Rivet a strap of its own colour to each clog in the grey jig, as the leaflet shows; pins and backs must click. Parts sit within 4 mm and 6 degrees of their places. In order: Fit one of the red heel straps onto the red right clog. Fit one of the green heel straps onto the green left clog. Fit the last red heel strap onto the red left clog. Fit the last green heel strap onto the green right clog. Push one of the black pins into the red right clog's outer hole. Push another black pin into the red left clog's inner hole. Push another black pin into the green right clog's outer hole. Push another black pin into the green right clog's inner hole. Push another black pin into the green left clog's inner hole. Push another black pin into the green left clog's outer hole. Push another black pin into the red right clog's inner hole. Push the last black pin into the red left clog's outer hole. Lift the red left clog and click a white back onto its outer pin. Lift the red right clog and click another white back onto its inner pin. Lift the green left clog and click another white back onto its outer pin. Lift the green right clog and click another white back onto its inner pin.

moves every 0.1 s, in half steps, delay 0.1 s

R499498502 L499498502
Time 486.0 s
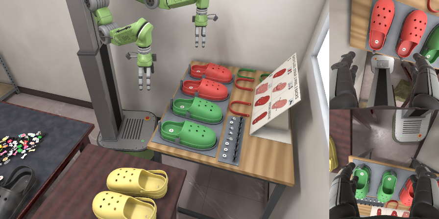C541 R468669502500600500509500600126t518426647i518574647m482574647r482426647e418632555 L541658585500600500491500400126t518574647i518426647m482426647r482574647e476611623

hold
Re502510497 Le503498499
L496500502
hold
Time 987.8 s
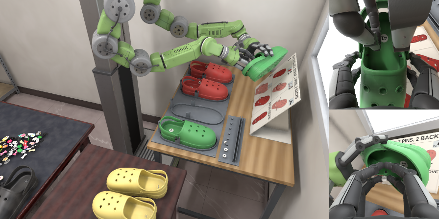C541 R595654509590542509496529404000t518493646i518506645m482513646r482486646e463639489 L609656512535532412478594525110t519562648i518437649m482446647r482553647e510634576

hold
hold
L497498501
Li500575485
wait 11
Lm500576469
hold
hold
hold
Li500574485
hold
hold
hold
hold
hold
R505500499
R514504499
R520506498
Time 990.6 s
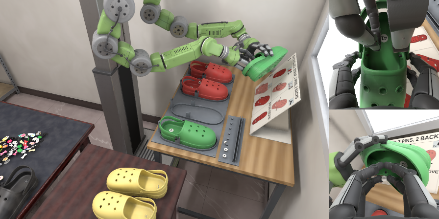C541 R595654509590542509496529404000t518493646i518506645m482513646r482486646e463639489 L609656512535531412478594525110t519562648i518437649m482446647r482553647e510635576

R523508497
R522506499501498498500
R519504499
R513504498
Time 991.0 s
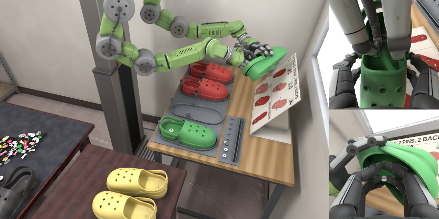C541 R601656509591541510497529404000t518493646i518506645m482513646r482486646e468638489 L609656512534532412478594525110t519562648i518437649m482446647r482553647e510634576

R509504501
R504504500
R502504501
R497506501 Li501574485
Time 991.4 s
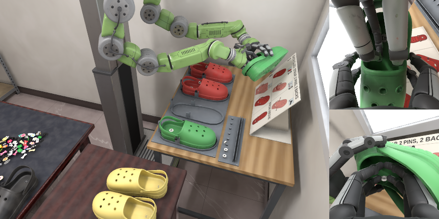C541 R603657509591541510497529404000t518493646i518506645m482513646r482486646e470638490 L609656512534532412478594525110t519562648i518437649m482446647r482553647e510634576

R495504501 Li501574485m500577469
R495502501 Li501574485
Li501574485
R497500501
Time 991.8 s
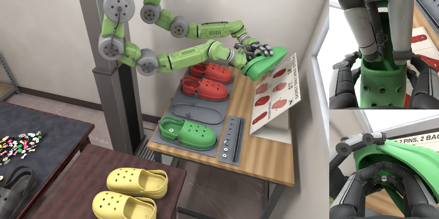C541 R603658509591541510497529404000t518493646i518506645m482513646r482486646e470639490 L609656512534531411478594525110t519562648i518437649m482446646r482553647e510634576

Li501573485r500427471
Li501573485
hold
hold
hold
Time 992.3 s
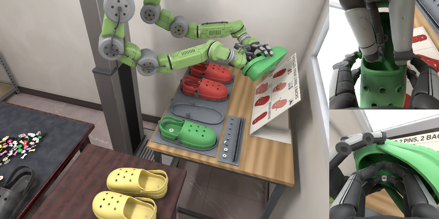C541 R603659509591541510497529404000t518493646i518506645m482513646r482486646e470639490 L609656512534531411478594525110t519562648i518437649m482446646r482553647e510634576

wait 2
Rt500499500i500501500m500498499r500503499 Lt499447495i501573486
Rt500493501i500507501m500502500r500499500 Li501573486
Rt500490501i500511501m500504500r500497500 Li501573486
Rt500491501m500504500r500496500 Li501573486
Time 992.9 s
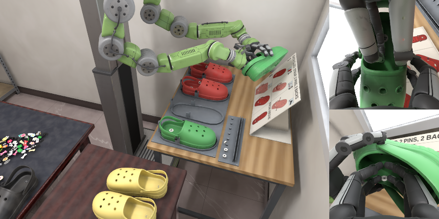C541 R603659509591541510497529404004t518489646i518509646m482515646r482486646e470639490 L608656512534531411478594525110t518562648i518437649m482446646r482553647e510634576

Rr500496500 Li501573486
Ri500507501m500503500r500495501 Li501573486
Ri500508501 Li501573486
Ri500508502r500495502 Li501573486
Ri500509502
Ri500509502r500495501
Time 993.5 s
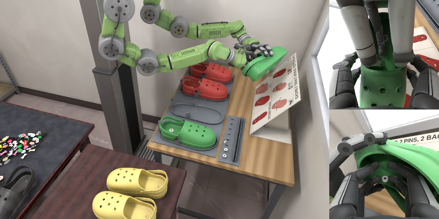C541 R603658509591541510497529404016t518482647i518515646m482519646r482484646e470639490 L609656511534532412478594525110t518562648i518437649m482446646r482553647e510635576

Ri500510502m500501501r500495501
hold
R500498496i500510502r500494501
R503494495i500511503m500499500
R503488495
R503486495i500512503r500495502
Ri500512502
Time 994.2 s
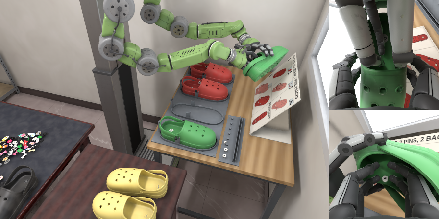C541 R604658509591541510497529404017t518482647i518516646m482519647r482482646e471638490 L609656511535531412478594525109t518562648i518437649m482446646r482552647e510634576

hold
Rt500504499i500503501m500496499r500501500
Rt500506500i500497501m500494500r500506500
Ri500496501
R502494497t500505500i500496500m500495500r500507499
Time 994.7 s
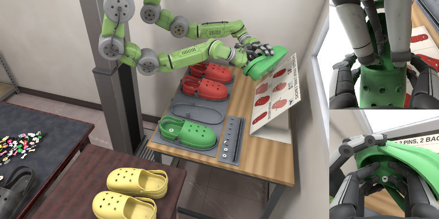C541 R604657509591541510497529404013t518485647i518515646m482516647r482482647e471638490 L609656511535531412478594525110t518562648i518436649m482446646r482553647e510634576

Rt500505500i500495500m500494500r500507499
Rt500506500i500495500m500494500r500506500
Rt500505500i500495500m500494500r500505500
Rt500504500i500495500m500494500r500505500
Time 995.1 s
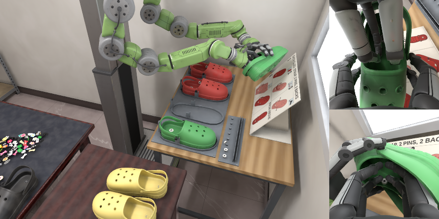C541 R604656508591541510497529404001t518492647i518509647m482510647r482490647e471638490 L609656511535531412478594525110t518562648i518436649m482446646r482553647e510634576

R497498501t500503498i500495498m500495498r500504498
R497502501t500507497i500490496m500491496r500510496
R495506501500500500500t500505498i500493497m500494497r500507497
R495508501r500506498 L498494499i500572486
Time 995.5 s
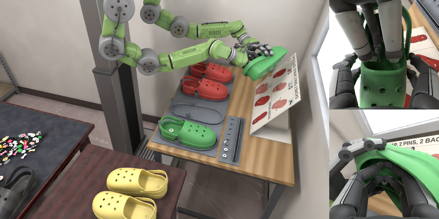C541 R604657508591541510497529404000t518494647i518506647m482506647r482493647e471638490 L609656512534532412478594525110t518562648i518436649m482446646r482553647e510634576

R494508503 L498490499t500447495
R495508501 L499486497
R495512501r500504498 L501484498
R493516500i500494497m500496498 L502482497
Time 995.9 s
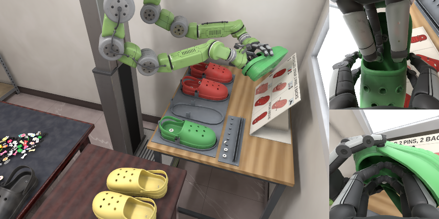C541 R604658509591540510497529404000t518494647i518506647m482505646r482495646e471639490 L609656512534532412478594525110t518562648i518437649m482446647r482553647e510634576

R492520502t500504498m500497498r500503498 L502480497r500426471
R490524501m500498498 L503476495
R489528503i500495498m500499499r500502499 L505474496t500446495i500571487m500576470
R487532502t500503498m500499499r500501499 L506470494t500445495i500579482m500572472r500427473
